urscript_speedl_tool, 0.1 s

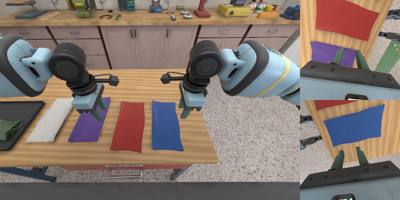R 122 355 257, -5 100 -1, 1 1 100, 38. L -182 356 249, 5 100 -1, -1 -1 -100, 38. Base. Head 0 49. Camera 1355, 0 75 66, 100 0 0

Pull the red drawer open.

speedl(in_tool([0.000, 0.000, 0.000, 0.00, 0.00, 0.00]), a=5) # right
rq_move(168) # right
speedl(in_tool([0.000, 0.000, 0.000, 0.00, 0.00, 0.00]), a=5) # left
rq_move(167) # left
set_base([-0.154, 0.127, 0.00])
set_head([0.00, 0.00])
